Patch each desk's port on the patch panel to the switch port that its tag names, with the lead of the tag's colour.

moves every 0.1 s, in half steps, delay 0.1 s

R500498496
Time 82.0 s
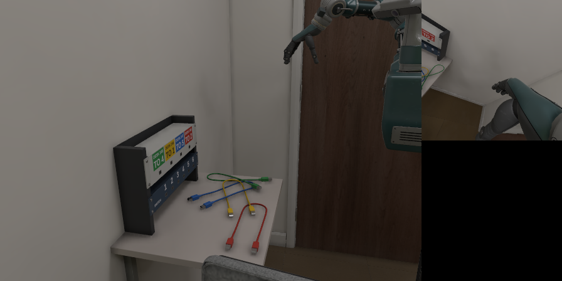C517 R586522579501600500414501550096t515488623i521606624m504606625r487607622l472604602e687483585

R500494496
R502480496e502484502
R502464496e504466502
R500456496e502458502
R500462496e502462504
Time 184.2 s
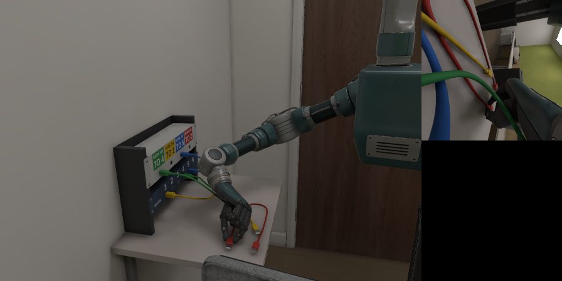C517 R506621433472572436591500459002t515534624i516559625m507544569r490540562l479539556e558573522

Rm500500497r500500497l500500498
Rt502510497i501490497m500500497l500500498
R502482500500504500500m500500497r500501497l500501498
R502450502500508500500t502511497m500500497e501474524
R504418508500518500500i502489496l500501499e503458540
R506400514500528500500m500501498r499501499l500501499e515454554
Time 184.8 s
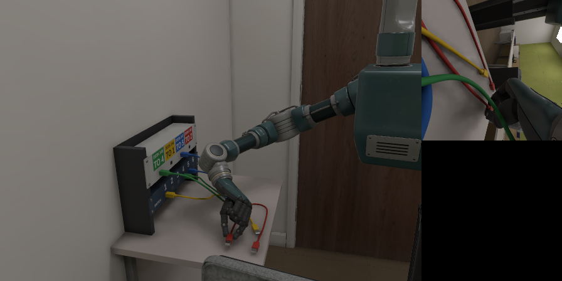C517 R506618434470572437590500457002t515534624i516559625m507544565r491540558l479540552e558571525

R505394520500538500500t502513496i502487495e524450563
R505396524500544500500t502512496i501489496r499501499l500501499e528446563
R501412532500548500500r500502499e532442561
R497436538500552500500t503515495i502487495
R493460542500556500500t503517494i503484494
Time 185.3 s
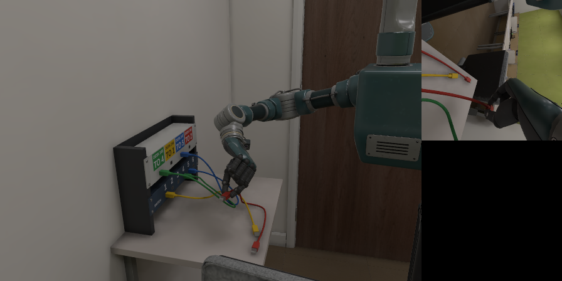C517 R506589441449572453569500427003t515534624i516558625m507545562r490542556l478542551e564556541

R491480546500556500500t502516494i503485494
R489494548500556500500t501515493i503485493
R485500548500556500500t498494503i498506503m499498512r500497510l501497509
R477510547500554500500t499497503i499503503
R465526549500554500500t499499502
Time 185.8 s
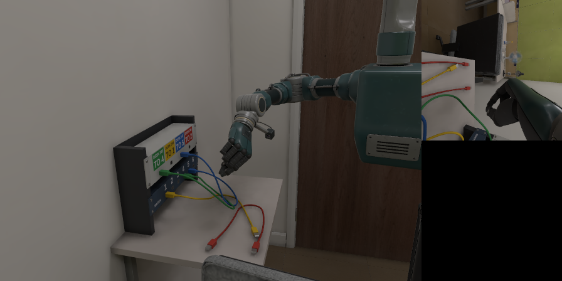C517 R503584456432572484523500403000t516541622i517552623m507544565r490542558l479541552e574544553

R451544547500550500500t500504500i500496500r500500503
R451550535500538500500i501495499r500500501
R472532515t502514495i503485494m500500498r500500498l500501498
Rt503524489i505476488m500500497r500500497l501500497
Rt501516494i502485493m500500497r500500497l501500497
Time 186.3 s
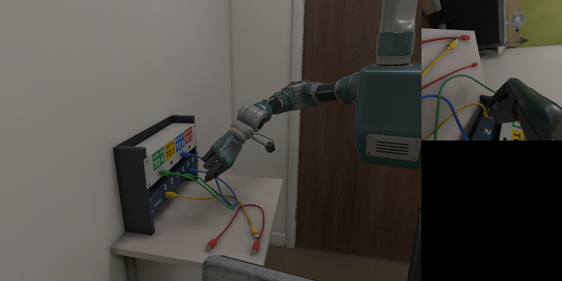C517 R492593467431572509487500401000t515541624i517552625m506543574r490540566l479539559e575552552

Rt500505498i500495498m500500497r500500497l501500497
Rt501502499i501498499m500500497r500500497
R502494494500496500500t501501499i501499499l500500498
R514476486500478500500t501496500i500504501m501500500r500500501l500500501
R525458477502460502500t501488500i499513501m500500504
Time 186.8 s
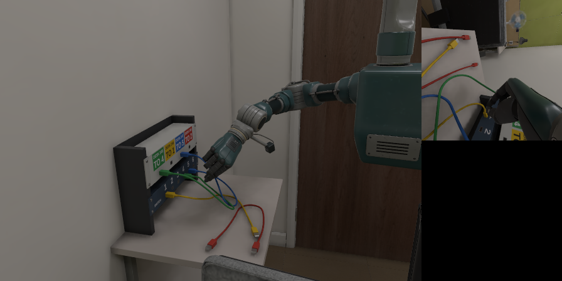C517 R493593466431572508488500401000t514541624i517552625m506543569r490540561l479539555e575551552

R525454465500450502500t500483501i498517501m500500505r500500502
R519464450500446502500m500500504r500500502l500500502e482482490
R512484436500442502500r500500502e467532471
R506502426498440500500r500500502l500500502e453556455
R500514420498440500500r500500502l500500502e444556440
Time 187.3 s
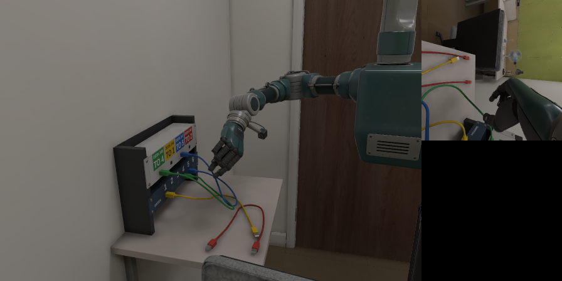C517 R498584457432571481527501404016t514525624i515569626m506543574r490540563l479539557e571543551

R500526422500444500500t501500500
R500550432500452500500
R497572448500462500500
R497586470500476500500t500501500e481554451
R496590486500486500500e493546466
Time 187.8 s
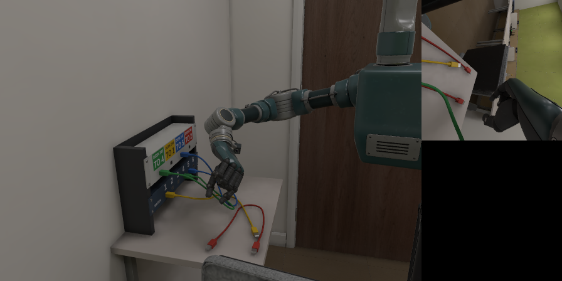C517 R498595436451571449572500431018t515523624i515570626m506543574r490540566l479539559e558559533

R496580494500492500500
R498560494
R500532496
hold
hold
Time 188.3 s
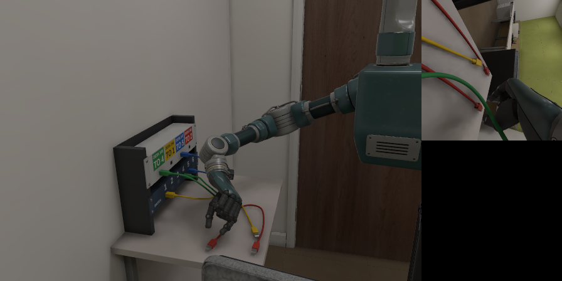C517 R497613434455571445577499437017t515524624i515570626m506543574r490540566l479539559e558568527

R500502500502498500500
R498518496
R494534492500496500500
R494536492
R496530494
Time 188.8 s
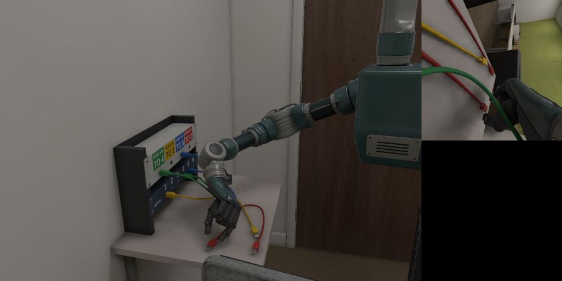C517 R496618433457571444579500438017t515524624i515570626m506543574r490540566l479539559e557570525

R500518496
hold
hold
Rt500503500i500495500
Rt500505500i500493500
Rt500505500i500493499
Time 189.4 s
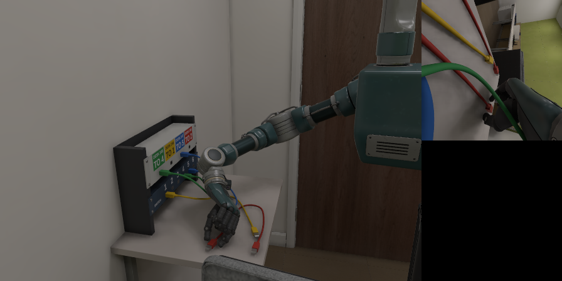C517 R496621432457571444579500438015t515526624i515568626m506543574r490540566l479539559e558573523

Rt500505500i501492499
Rt500504500i501493500
Rt500504500
Rt500502500
Rt500506498i501493497
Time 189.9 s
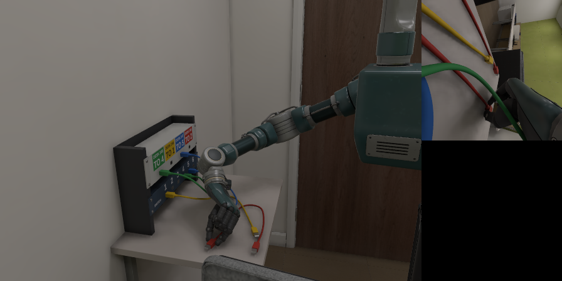C517 R496621432457571444579500438005t515531625i516559626m506543574r490540566l479539559e558573523

Rt501511496i502488495m500500497r500500497l500500497
Rt500508498i501492497l501500497
Rm500500497r500500497
Rm500500497r500500497l501501498
Rm500500497l500500498
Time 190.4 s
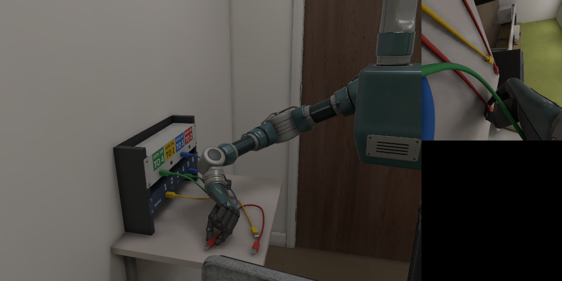C517 R496621433457571444579500438003t515532624i516558626m507543571r491540562l479539556e558573523

Rt501507498m500500497r500500497l500500498
Rm500500497r500500497l500500498
R502494498t501509497i501491497m500500497l500501498e498492504
R506470500500502502500t501512496i502488495m500500497r499501498l500501498e500480516
R512440504500508502500m500500497e503468532
R524418511500514500500t501513496i502487495m500501498l500501499e513460548
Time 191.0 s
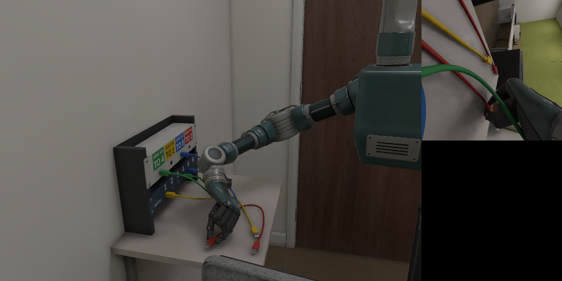C517 R496618433456571445578500438003t515532624i516558625m507544566r490540558l479540553e557571524

R534408517500520500500i502487496m500501498r500501499l500501499e520450561
R537406521500524500500e526442565
R537410525500530500500r500501499e530436563
R531426535500538500500
R523444547500546500500
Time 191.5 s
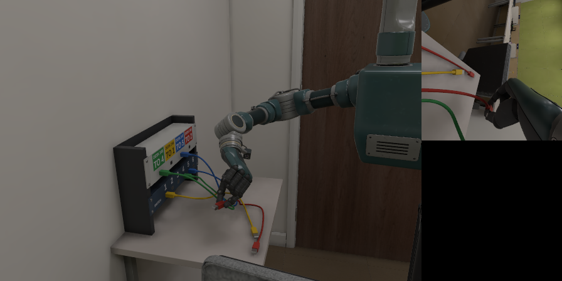C517 R504594438445571455564501423003t515533624i516558626m507545563r490541557l478541551e563556540

R513466556500550500500r500502499
R502486558500552498500t501514496i502485495
R490502558500552498500t501513496i502487495
R481512556500552500500t502515495i503484494
R465526553500550500500t501513496i502486495
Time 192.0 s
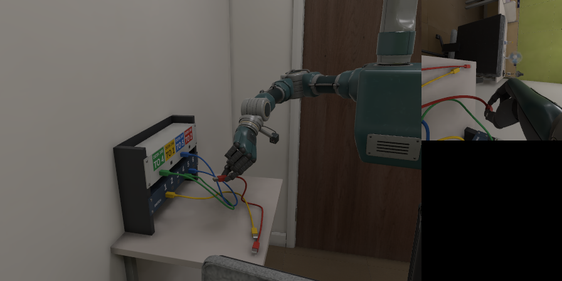C517 R506586453432571481528500404003t515533624i516558626m507545563r490543556l478541551e575540553

R447538549500548500500t502515495i503484494
R433550540500540500500t501514496i502485495
R425554530500532502500t502517495i503483493
R427548524502526502500t502519493i504480491
R433536520502522500500t502522492i504477490
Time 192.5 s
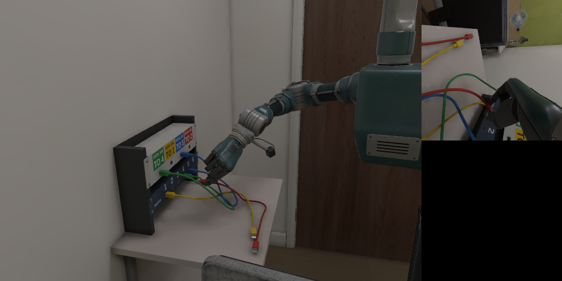C517 R490597468430571511484500401003t515533624i516558626m507545563r490543556l478541551e576553552

R444522515500516500500t503525490i503475488
R456510511500510500500t505527489i499473486
R476502505t507523491i502476488
R492498500500502502500t506516495i502484494l500501499
Rt505512496i501488495
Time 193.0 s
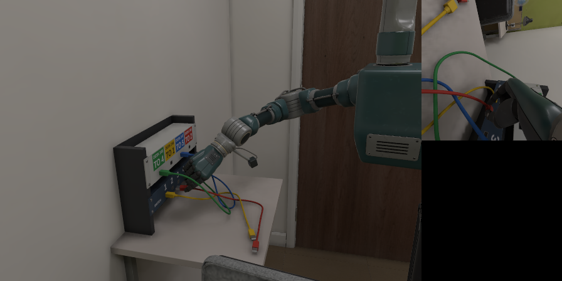C517 R477603473433571520471500404002t513533624i517557625m507545563r490543556l478541551e571558546

Ri502488496
R502500496502500500500t501513496
hold
R498502496502500498500
R492502498502502496500
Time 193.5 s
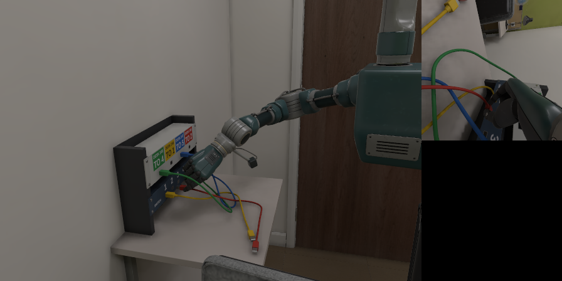C517 R477603473432570521471500404003t517533624i516558626m507545563r490543556l478542550e571559546

R488502498502504494500
R490500498502504494500
R494500498
hold
hold
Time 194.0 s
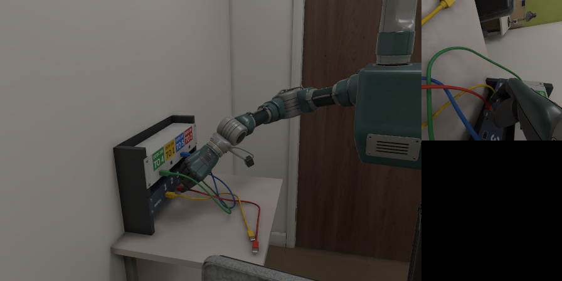C517 R474603473436573524469503405003t517533624i516558626m507545563r490543556l478542550e568557544

hold
R500498496500498500500t500512497
R498496498498496500500
hold
R498500500
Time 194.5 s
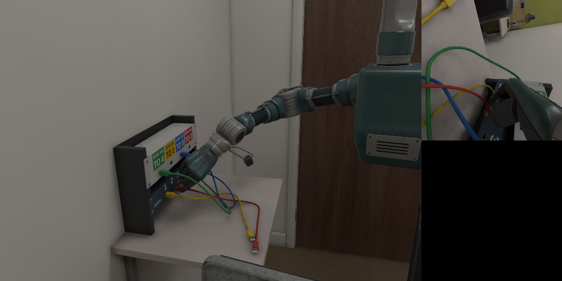C517 R474603473435573522470502405003t516533624i516558626m507545563r490543556l478542550e568556544

R496500498
R494498498
R494498498
R496500500
R496500500500500500500t500515495i503484494
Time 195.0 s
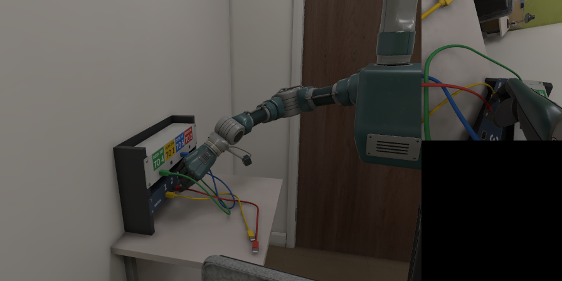C517 R473603473435573522470502405003t517533624i516558626m507545563r490543556l478542550e567556544

Rt500518493i504481492
Rt500521492i504478490
Rt500523491i503476489
Rt500526490i502474487
Rt501527489i505473487
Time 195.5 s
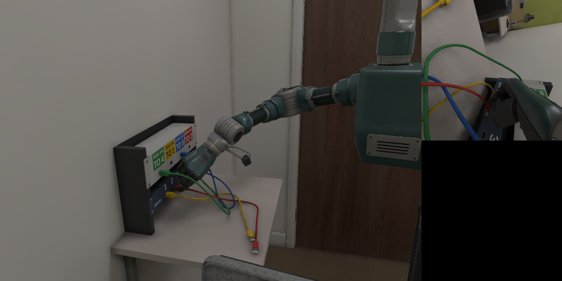C517 R473603474435573521470502405002t517533624i517557625m507545563r490543556l478542550e567556544

hold
R498500500t502531486i506469483
R494500504t503535482i508465479
R488498508t503536482
R484498510i508464478
R484498510e492484498
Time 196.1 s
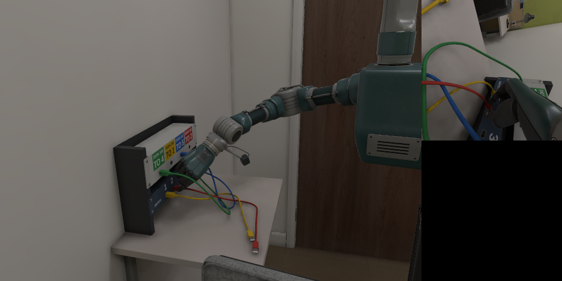C517 R472603474435573521471502404002t517534624i516557625m507545563r490543556l478542550e567555544

R482500512
R478500513
R480500513
R484500512
hold
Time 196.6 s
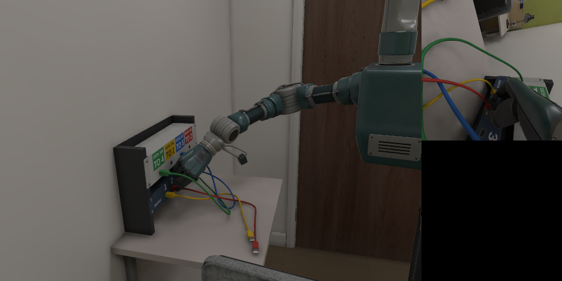C517 R470603475436574520471501404002t518534624i516557625m507545563r490543556l478542550e565553543

hold
R494500504502500500500t501528488i505472486
R500500498t500510497i501490496
R500500498t500499500i500501500
R502496498t500499500i500501500
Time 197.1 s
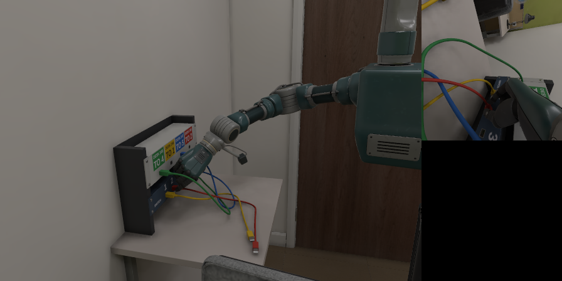C517 R470603475436574521472502404003t518533624i516558625m507545563r490543556l478542550e565553544

R514480494t500498500i500501500
R530462487500498500500t500498500i500501500
R543452481500490500500t499495500i499505500m500500502r500499501l500499501
R549452479500480502500t498493500i499510500r500499502l501498503
R557450472498462502500m500499507r500498506l501498506
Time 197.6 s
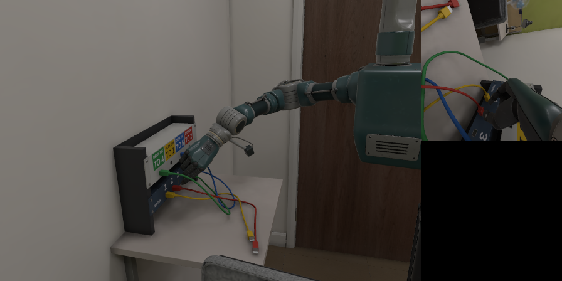C517 R477595472434574517476502403010t517529624i516563626m507545564r490543556l478542551e567550546

R565450466498448502500m500499504r500499504l500499503
R565458460500442502500t499499500m500498505r500499507l501498503
R563472456500440502500m500499504r500499505l501498503
R561488450498438502500
R561504448496438500500r500500502
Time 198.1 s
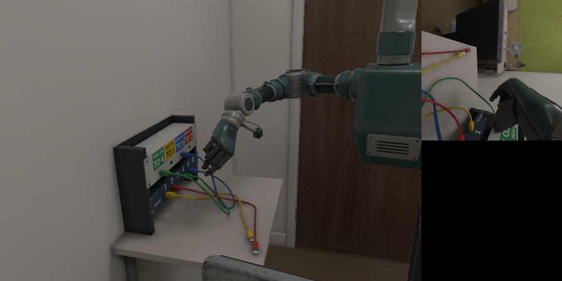C517 R494584462432572484525501403017t516524624i515570626m507542571r490540565l479538557e573540552

R560514444498438500500m499501502l500500501
R556520441498438502500l500501501
R554524441498438502500
R554528441498440500500m500501501l500501501e465534459
R552540441498442500500
